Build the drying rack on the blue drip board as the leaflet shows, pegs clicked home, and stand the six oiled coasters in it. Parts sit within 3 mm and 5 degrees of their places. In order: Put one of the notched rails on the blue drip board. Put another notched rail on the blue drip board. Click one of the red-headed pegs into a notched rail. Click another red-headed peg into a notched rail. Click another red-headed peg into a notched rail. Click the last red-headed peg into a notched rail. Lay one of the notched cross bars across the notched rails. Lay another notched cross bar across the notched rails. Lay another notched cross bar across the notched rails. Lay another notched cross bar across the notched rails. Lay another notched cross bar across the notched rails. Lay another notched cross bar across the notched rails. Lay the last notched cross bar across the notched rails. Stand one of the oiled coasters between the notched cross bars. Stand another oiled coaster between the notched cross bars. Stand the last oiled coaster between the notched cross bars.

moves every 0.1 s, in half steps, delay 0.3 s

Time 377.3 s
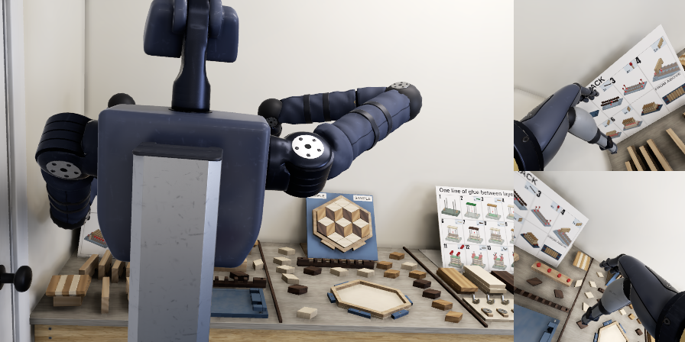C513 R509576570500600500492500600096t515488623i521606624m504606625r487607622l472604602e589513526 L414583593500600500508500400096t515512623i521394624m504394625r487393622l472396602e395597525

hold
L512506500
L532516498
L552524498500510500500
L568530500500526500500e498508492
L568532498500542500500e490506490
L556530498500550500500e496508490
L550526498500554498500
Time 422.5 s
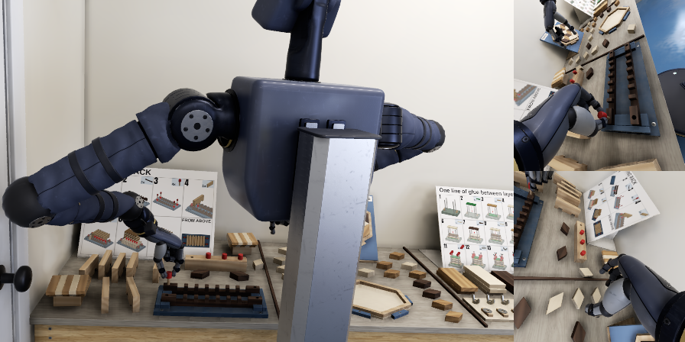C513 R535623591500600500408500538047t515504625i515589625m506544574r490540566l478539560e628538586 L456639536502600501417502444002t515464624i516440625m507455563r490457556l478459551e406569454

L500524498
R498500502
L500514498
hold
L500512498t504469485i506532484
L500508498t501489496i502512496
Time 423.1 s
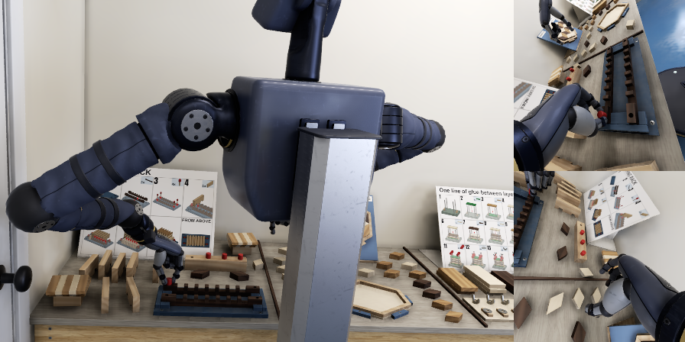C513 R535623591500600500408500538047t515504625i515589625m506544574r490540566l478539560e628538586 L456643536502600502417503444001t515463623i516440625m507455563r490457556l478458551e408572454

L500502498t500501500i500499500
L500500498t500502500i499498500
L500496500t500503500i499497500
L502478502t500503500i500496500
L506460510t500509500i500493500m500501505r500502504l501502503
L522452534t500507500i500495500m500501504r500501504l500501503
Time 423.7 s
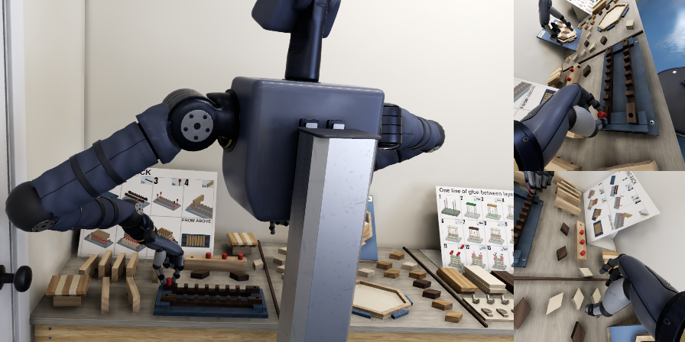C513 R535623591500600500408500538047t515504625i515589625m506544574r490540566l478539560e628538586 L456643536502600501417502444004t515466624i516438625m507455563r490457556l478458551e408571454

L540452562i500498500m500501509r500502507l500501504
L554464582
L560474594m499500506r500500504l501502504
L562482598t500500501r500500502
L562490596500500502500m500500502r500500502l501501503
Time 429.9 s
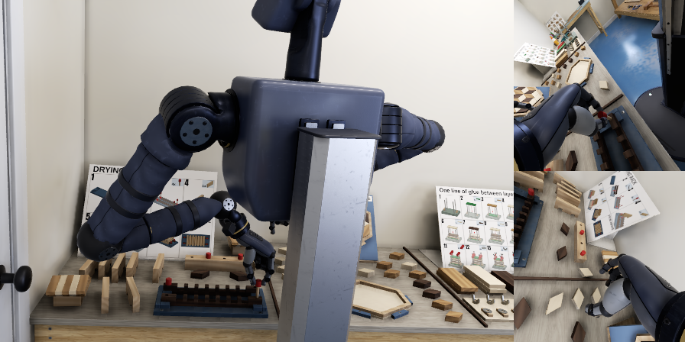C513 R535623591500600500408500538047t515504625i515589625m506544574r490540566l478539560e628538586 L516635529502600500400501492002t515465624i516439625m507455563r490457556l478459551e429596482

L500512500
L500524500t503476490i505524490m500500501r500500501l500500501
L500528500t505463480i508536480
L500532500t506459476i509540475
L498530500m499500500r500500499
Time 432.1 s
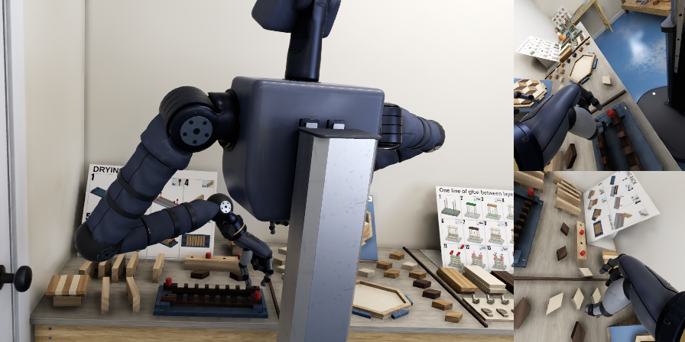C513 R535623591500600500408500538047t515504625i515589625m506544574r490540566l478539560e628538586 L513635533502600500402502481014t515472624i516431625m506455565r490458558l478460552e428596480

L430492604500452500500m500500502l500500502
L430500604500452500500r500500502l500500502
L430508604500452502500m500499502r500500502
L434520600502452502500
L440532588502452502500
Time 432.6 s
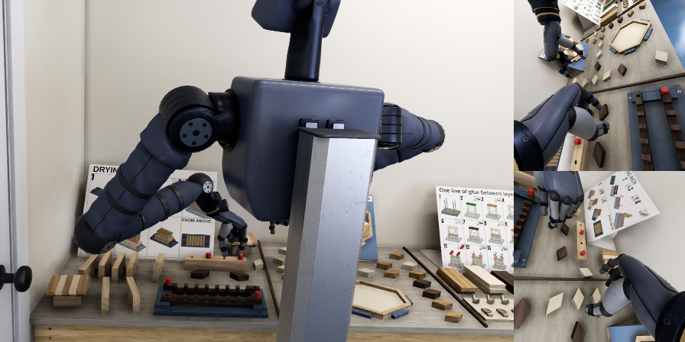C513 R535623591501600500408500538047t515504625i515589625m506544574r490540566l478539560e628538586 L494628561501600500420501440015t515475624i516432625m506457572r490459564l479461559e426594485

L460540556500464502500r500501501
L484542526502480502500
L496528508502490502500
L498512502
hold
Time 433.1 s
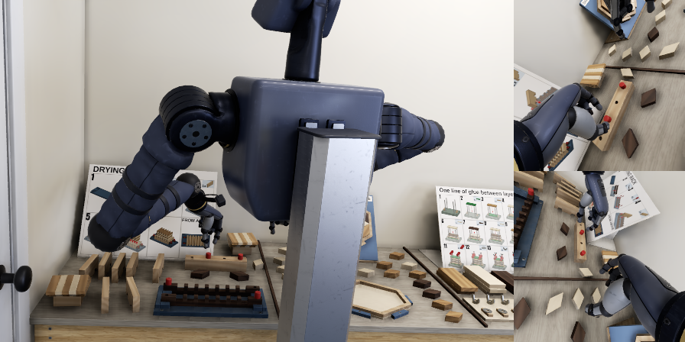C513 R535623591501600500408500538047t515504625i515589625m506544574r490540566l478539560e628538586 L477634585501600499453500412015t515474625i516432625m506456574r490459566l479461560e431596493

hold
hold
L500516500
L500530500t500495500i500503500
L500528500t500494500
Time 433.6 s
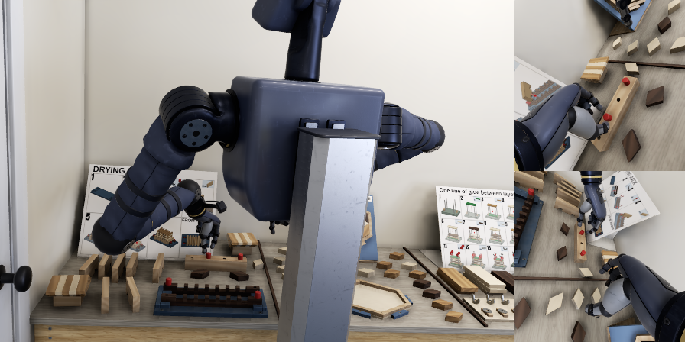C513 R535623591501600500408500538047t515504625i515589625m506544574r490540566l478539560e628538586 L476638586500600500457500410015t515474625i516432625m506456574r490460566l479461560e433597492

L500516500502500498500i500504500
L500508500t500495500i500504500
Lt500495500i500504500
Li500504500
L500504500t500493499i500504500
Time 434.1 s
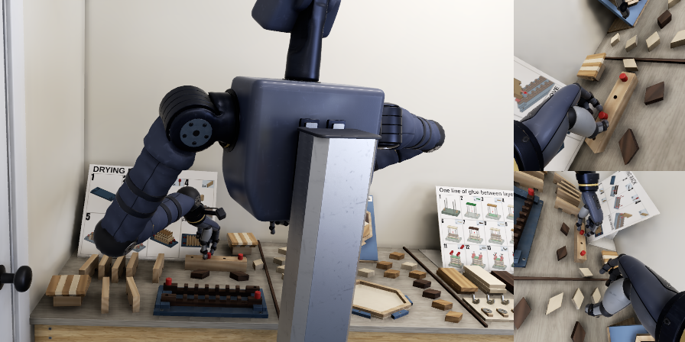C513 R535623591500600500408500538047t515504625i515589625m506544574r490540566l478539560e628538586 L476644587501600501457501410009t515469625i516435625m506456574r490460566l479461560e434598492

Lt500493499i500504500
L500502500t500495498i500502499
L500488500t500490497i501508497m500500498r500499498l500500498
L500470500t501485495i502513495m500500497r500500497
L500450502i502514495l501500497
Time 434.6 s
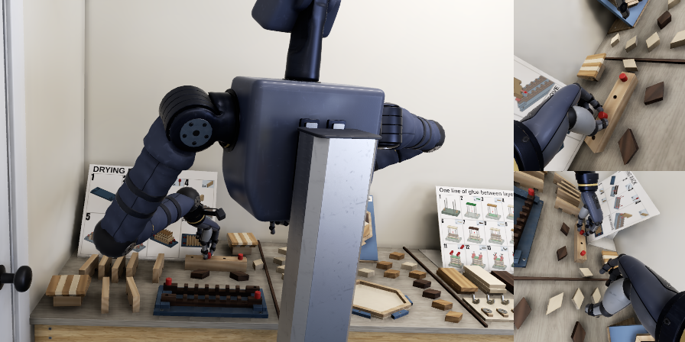C513 R535623591500600500408500538047t515504625i515589625m506544574r490540566l478539560e628538586 L476643586501600501457501410004t515467625i516439626m506456574r490460566l479461560e434598491

L498438502m500500497r500500497
L490420508t502486495m500500497r500500497l501499497
L478404514m500500497
L468406496498502500500m500500497r500500497l500500498
L462422466498508500500m500500497l500500498
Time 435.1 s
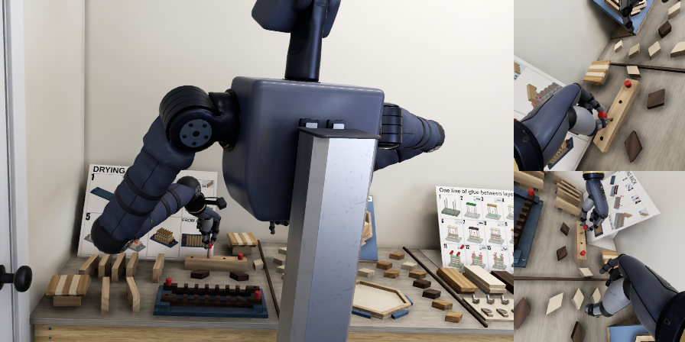C513 R535623591500600500408500538047t515504625i515589625m506544574r490540566l478539560e628538586 L476634587501600501457501410002t515465624i516440625m507456571r491460563l479461557e432596493

L458450430500518500500m500500497r499500497l500500498e450474450
L456476404500526500500e446472418
L460500390500532500500m500500497r500499498l500499498e446466400
L466516386498534500500
L472530386498532500500
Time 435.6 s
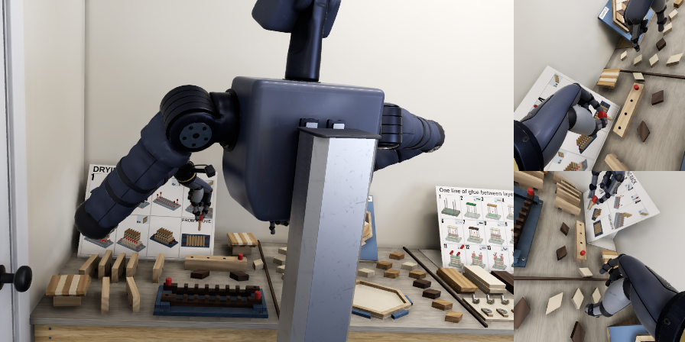C513 R535623591500600500408500538047t515504625i515589625m506544574r490540566l478539560e628538586 L467612580501600501451501413002t515465624i516440625m507456567r491460559l479460554e421589491

L478538388498530500500m500499498r499499499l500499499
L482546390498528500500
L486550392500524500500
L494552396500518500500r500498499
L502554408498512500500
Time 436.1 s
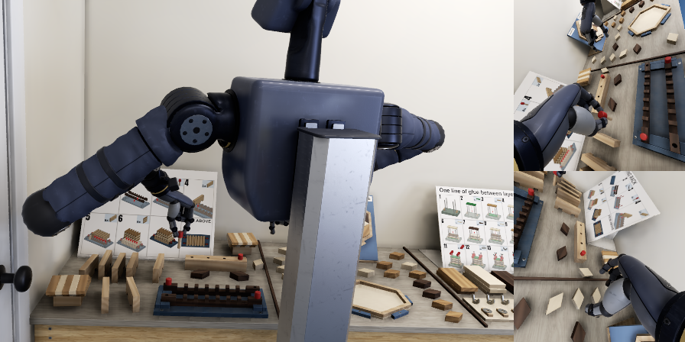C513 R535623591500600500408500538047t515504625i515589625m506544574r490540566l478539560e628538586 L459616549500600501427500431002t515465624i516440625m507455563r490459557l479459552e409576462

L506546436498508500500
L506534464
L504520484
L502508494
L500502498
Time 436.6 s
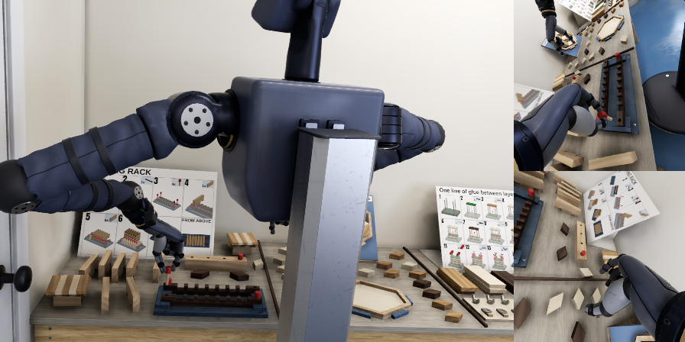C513 R535623591500600500408500538047t515504625i515589625m506544574r490540566l478539560e628538586 L458630524500600500417500444003t515465624i516440625m507455562r490457556l478458551e405559444

hold
hold
hold
L500502500500500498500
L498506500502500494500
L494510498502498492500
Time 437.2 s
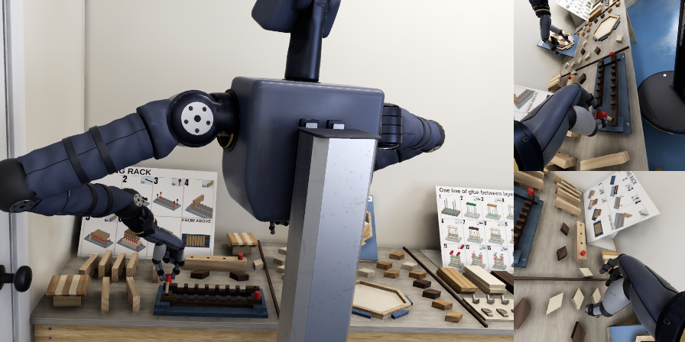C513 R535623591501600500408500538047t515504625i515589625m506544574r490540566l478539560e628538586 L458633521500600500417500444003t515465624i516440625m507455562r490457556l478458551e405559443

L496512498
L500512500500500498500
L502510500
L500506500
hold
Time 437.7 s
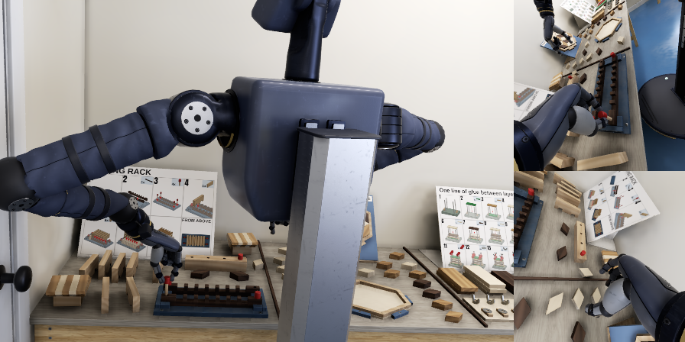C513 R535623591501600500408500538047t515504625i515589625m506544574r490540566l478539560e628538586 L458635521504600501418504443003t515465624i516440625m507455562r490457556l478458551e405558442

hold
L500512500
L500524500t504476491i505524490m500501502r500500501l500500501
L500530500t506463481i508536480
L500532500t507459477i509540475m500500501
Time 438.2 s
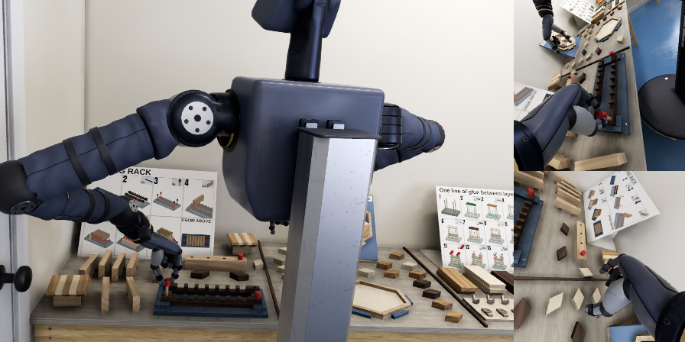C513 R535623591500600500408500538047t515504625i515589625m506544574r490540566l478539560e628538586 L458636521505600501418504443003t515465624i516440625m507455562r490457556l478458551e406559442

L500530498
L500530498r500500499l501500499
L500522498m500500499
Lt506459476i509539476
hold
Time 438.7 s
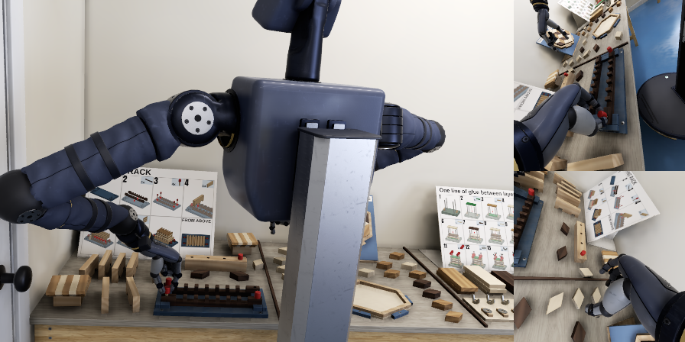C513 R535623591500600500408500538047t515504625i515589625m506544574r490540566l478539560e628538586 L458642521505600501418504443001t515463624i516440625m507455563r490457557l478458552e408564442

hold
R478506500t500507500i500490501 L500508500t503478491i504522491
R454514500t500510500i500487501 L500504500t500501500i500501500
R432520500500502500500t500510500i500488500e436526540 L500502500t500502500i500499500
R416522498500504500500t500509500i500489500e420534542 L500498500t500502500i500497500
R410526498502504500500t500509500e412544536 L498484506t500502500i500497500
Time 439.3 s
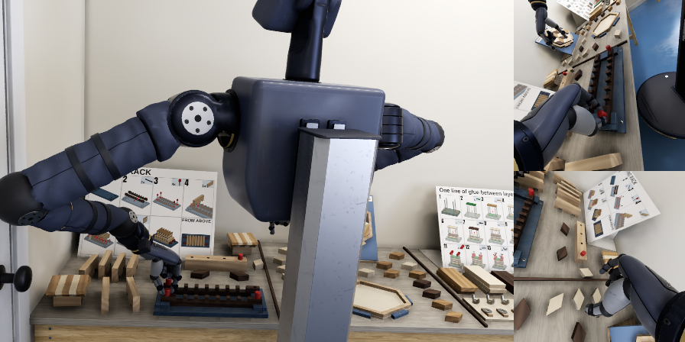C513 R533624590500600500408500538045t515505625i515588625m506544574r490540566l478539560e627539587 L458643521504600501418504443001t515463624i516440625m507455563r490457556l479458551e408564443

R412528496502504500500t500509500i500494500e412544528 L494470518t500508500i500493500m500500502r500501502l500501501
R424530496500504502500t500499499i500496499e422540518 L486464548t500509500i499495500m500501507r500503503l501503503
R440532498502504502500t501504499i501490498m500500499r500500499l501500499e438534510 L478464578t500507500i499498500m499500507r500502506l500502505
R464532500t500503500i500498500m500500501r500500501l501500500e460530502 L478464600t500503500m499500506r500501504
R482528500500502500500t500504500m500500501 L484464610i500501500m500500502l500500502
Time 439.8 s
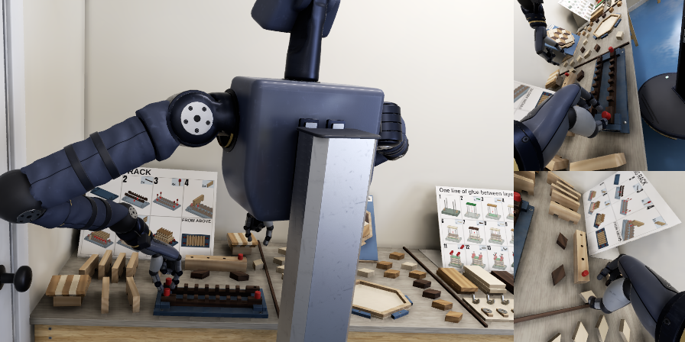C513 R511630590501600500409501541022t515520625i515571626m506543574r490540566l478539560e605549597 L457640523505600501418504443008t515468624i515435625m507455563r490457556l478458551e407563443

R494518500t500503501m500500501r500500501 L496462608m500500502r500500502l500500502
R498506500t500505499i500494499m500500499r500500499l500500499 L506460594m500500502
Rt500502500i500500499m500501500r500501500l500501500 L514466558r500500502
Ri500501500m500501500 L520472524m500500502r500500502l501500502
Rm500500501 L516482506m500500502r500500502
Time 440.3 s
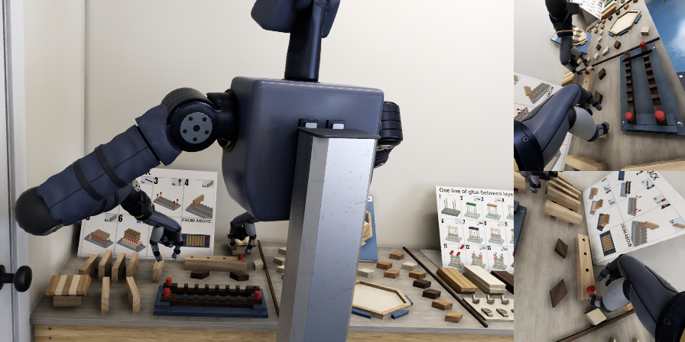C513 R501638590501600501410500543017t515524624i515568626m506543574r490540566l479539560e594555598 L452630550505600501418504443016t515475624i515432625m507456570r490459562l478461556e409576462

R500500498 L506492500m500500502r500500502
Rr500499500l500499500 Lm500500502r500500502l500500501
hold
hold
hold
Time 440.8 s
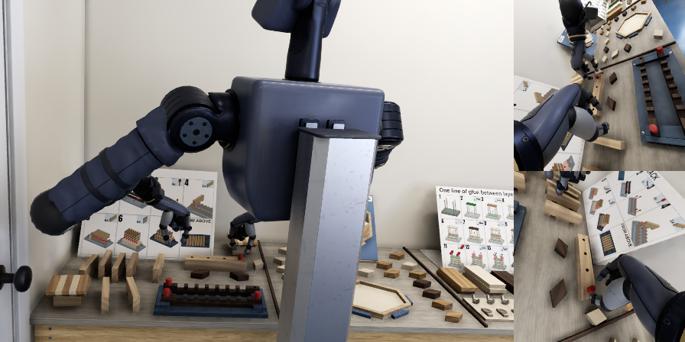C513 R501638590500600501410500543015t515526624i515568625m506544575r490541566l479540560e594556598 L456623558505600501418504443016t515475624i515432625m506456573r490460565l479461559e410579471

Li500499500
Lt500503501i500494501m499500504
Lt500515502i500482502m499499519
Lt500528501i506471501m498478542
Lt500532499i506472499m498445546
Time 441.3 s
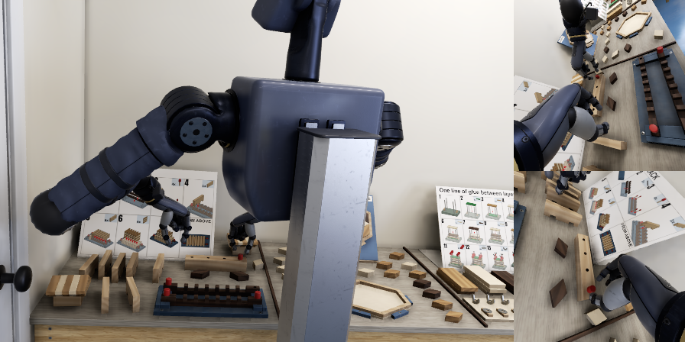C513 R501638590500600501410500543015t515526624i515568625m506544575r490540566l479539560e594556598 L456623558505600501418504443016t515475624i515432625m506456574r490460566l479461559e410579471

Lt500524497i505481497m500445531
Li505490497m502458510
Lm502481500
hold
hold
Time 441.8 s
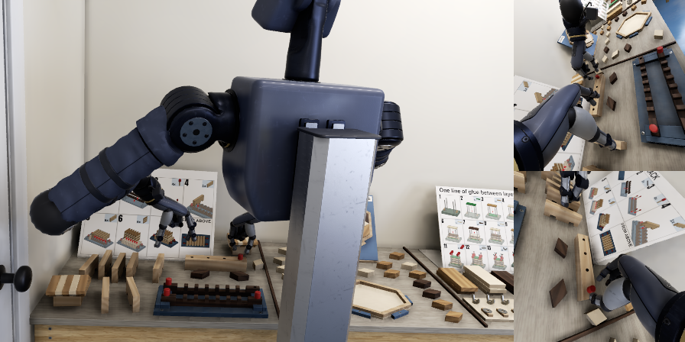C513 R501638590500600501410500543015t515526624i515568625m506544575r490540566l479539560e594556598 L456623558505600501418504443093t515509624i521398625m504406626r490460566l479461559e410579471

hold
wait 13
R502514500 L486504502t500488501i500513501m500508499
R504528500t500504500i500496500 L472510502500502500500t500484501i500517501m500512499
R502526500502500502500t500505500i500495500 L464512498500504500500t500485501i500515501m500512500
R500516500i500495500 L460514492500504502500t500488500i500513500m500513500
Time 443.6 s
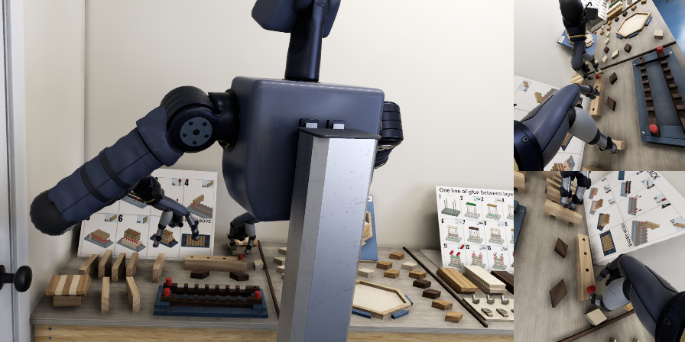C513 R501638590500600501410500543015t515526624i515568625m506544575r490540566l479539560e594556598 L456623558505600501418504443096t515512623i524394624m506394626r490460566l479461559e410579471

R500508500t500504500i500494500 L454516480500506502500t500487500i500513500m500513500
R500502498t500504500i501494500 L450518468500508502500t500487500i500512500m500512500
Rt500504500i501494500 L452518456500508502500t500488500i500512500m500512500
Rt500502500 L460518448500508502500t500490500i500507500m500512500
Rt500505498i500494498m500500499r500501499 L468520442500508504500t500492500i500505500m500512500
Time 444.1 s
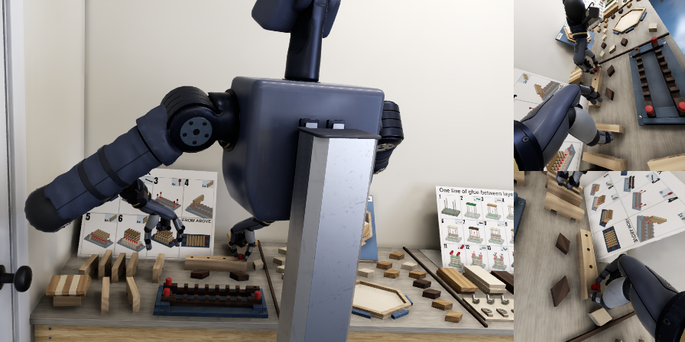C513 R502643590500600501410499543007t515531624i515563626m506543575r490540566l479539560e594559596 L446627556504600501416504446062t515491624i524417625m506412625r490460566l479461559e408576468

R502498500t501511497i502489496m500500497r500500497l500500498 L474520438498508504500t500498500i500504500m500505500
R502484500t501515495i502485494l501500497 L484520438498508502500t500497500m500504500
R500466500i502486495m500500497r500500497 L496522440500506502500t501497499m500501500r500500499
R500452500t501515495i502486495m500500497r500500497l501501497 L502522446500504502500t500498500m500502500r499500500
R500444498500498500500m500500497r500500497e506462512 L502520454t501496499i499502500m500502500r500500499
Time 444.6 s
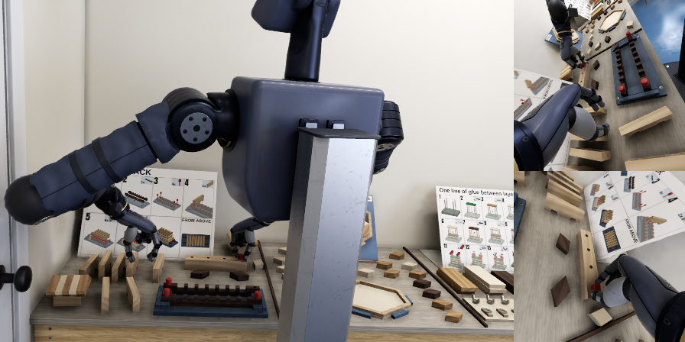C513 R502643590500600501410499543004t515533624i516559626m506544574r490540565l479539559e595559596 L435632541501600500412501453033t515477625i524429625m506429625r490460566l479461559e405568456

R506446478498490498500m500500497r500500497l501500498e508460512 L504518468500502500500t500501500i499500500m500501500r500500501
R512452454498482498500m500500497r500500497l500500498e514466508 L504514480i500499500
R522464422500474500500e516480502 L504510488
R530476394500468500500m500500497r500501497l500500498 L504506492
R532488382498466500500 L504504494
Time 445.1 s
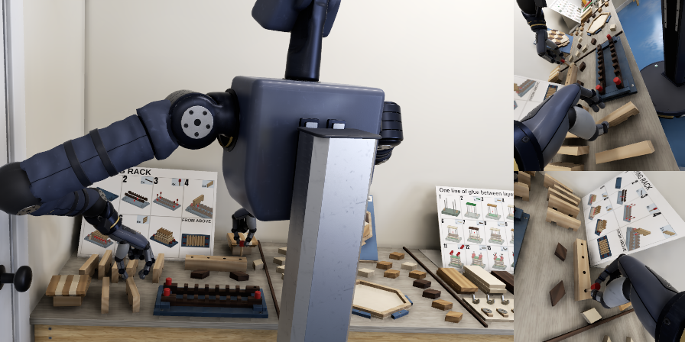C513 R502631587500600501408499540003t515533624i516558625m507544569r490540561l479539555e597551598 L435638528500600501410500457026t515473624i523432625m506432625r490460566l479461559e404561447

R532500382498464500500m500500497l500501498e498516494 L502502496r500500499
R530514388498466498500
R526524400498468498500m500501498r499501499
R518532432498476500500
R508534468500486500500t502514496m500501499r499501499l500501499 L500500500
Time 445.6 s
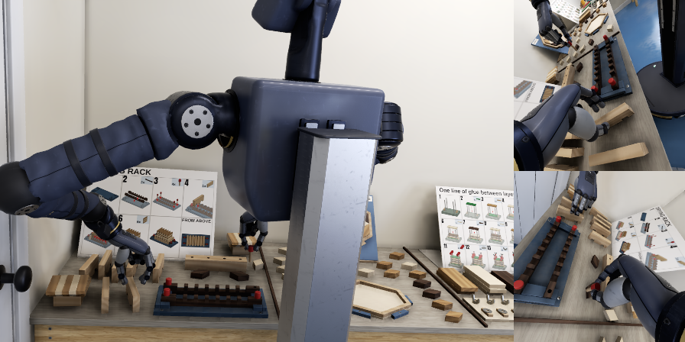C513 R510625560499600501401499511003t515534624i516558625m507544565r491541557l479539552e600551598 L436640526500600501410500457029t515475624i524431625m506432625r490460567l479461559e405561446

R504524488500494500500
R502510498
Rt502515495r500502500l500501500
R500500500
hold
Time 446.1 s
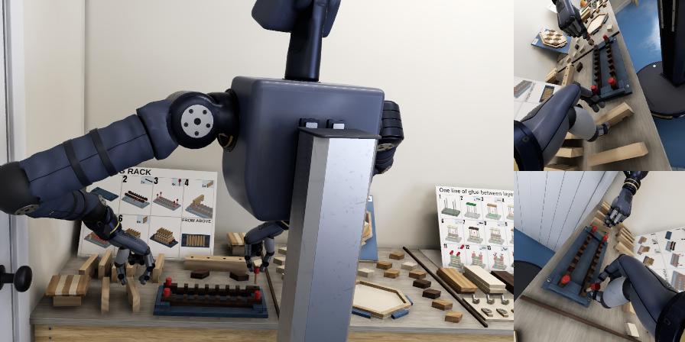C513 R514632544500600501400500492003t515533624i516558625m507545563r490542556l478541551e597559595 L436640526500600500410500457029t515475624i524431625m506432625r490460566l479461559e405561446

hold
R500502500
R498508500
R498510502498498500500
R498510502
R500510500
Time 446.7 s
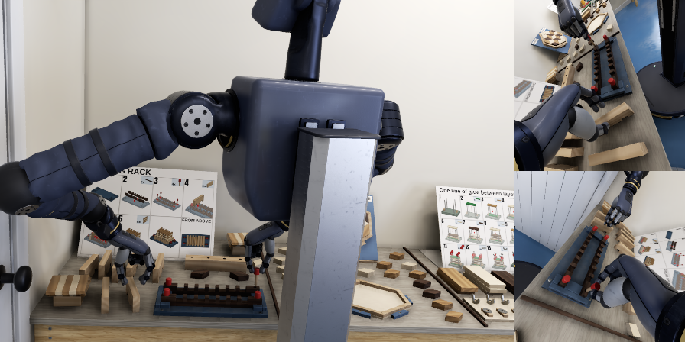C513 R514633544500600500400500493003t516534624i516559626m507545563r490543556l478542551e598560595 L436640526500600500410500457029t515475624i524431625m506432625r490460566l479461559e405561446

R500510498
R500506500
hold
hold
R502512500t503525490i505475489m500499501r500499501l501499501e496504498
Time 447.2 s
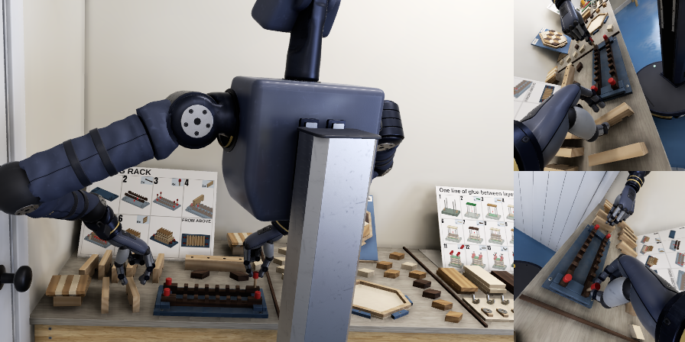C513 R514636544500600499400500492003t516534624i516559626m507545563r490543556l478542551e597561595 L436640526500600500410500457029t515475624i524431625m506432625r490460566l479461559e405561446

R502524500t505538480i508463478e496510496
R500530500t506542476i509459474e498514494
R502532500t506542476m500500499r500500499l500500499e498516492
R502530500m500501499r500501499
R502534500l500501499
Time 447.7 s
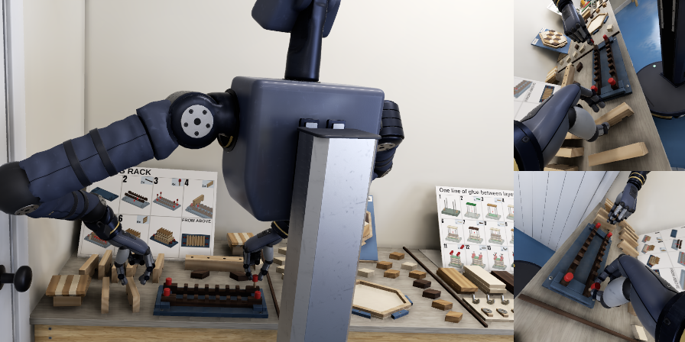C513 R514639544500600499400500492001t516535624i516558625m507544564r490542557l478541552e597562594 L436640526500600500410500457029t515475624i524431625m506432625r490460566l479461559e405561446

R500528500i509459473
R500520500
hold
hold
R500508500t503523491i504477490 L498512500
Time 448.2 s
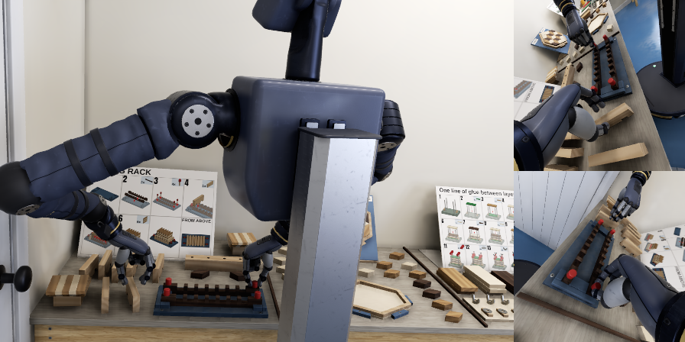C513 R514643544499600499400499492002t514535624i516558625m507545563r490543556l478542551e597564593 L436640526500600500410500457029t515475624i524431625m506432625r490460566l479461559e405561446

R500502500t500499500i500499500 L496526502498500500500t500497500i500504500m500504500
R500500500t500498500i500501500 L496524502t500496500i500505500
R500496500t500498500i499502500 L498514502m500504500
R502480502502502500500t500498500i499504500 L500506500t500497500i500505500m500505500
R506460508502506500500t501493500i499508500m500500502r500499502l500499501 Lt500497500i500505500
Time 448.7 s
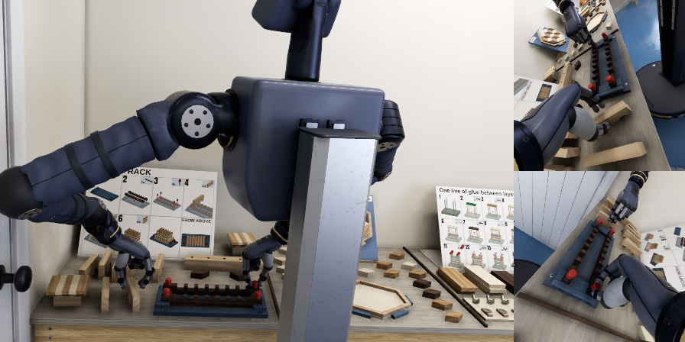C513 R514643544500600499400500492004t514533624i516559625m507545563r490543556l478542551e597564593 L435644526500600499410500457026t515474624i524433625m506433625r490460566l479461559e405563447

R516452532500516500500m500498506r500498505l501497503 Lt500497500i500505500m501505500
R526452560500526500500t501495500m500499504r500499504l500499504 Lt500497500i500505500m501505500
R536462582500530500500t501499500m499499507r500497504l500499503e568446496 Lt500501500m500505500
R544472596500530500500r500498504l501499505e572440490 L500498502t500495499i499502499m500502499
R546476600500530500500m500500505e570442482 L498486508500502500500t501488496i499504498m499503497r500500497l500500498
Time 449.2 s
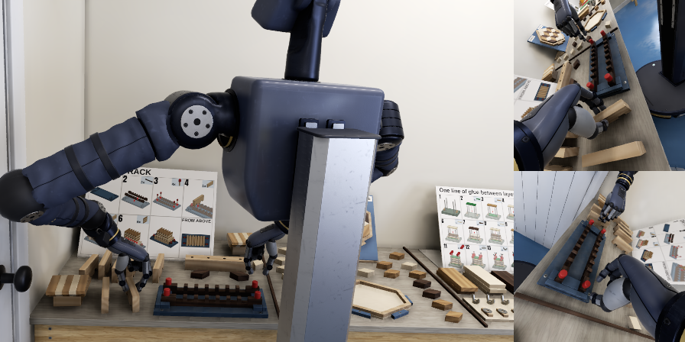C513 R516634549500600500400500501015t514526624i515567625m507544567r490542559l478540553e601560594 L435645526500600500410500457015t515470624i524440626m506440625r490460566l479461559e406564447

R544478602500528500500m500500502l501499504 L496472520500506500500t502481494i499506497m499505496l501500497
R542480600500526500500m500500502r500500502 L504456542500516500500r500500497
R540482592500522500500 L520442560500526500500i498508497m500508497r500500497l501499497
R532484572500514500500 L550432556500532500500r500500497
R522488548500508498500m500500501r500501501 L576430540500534500500l500500498
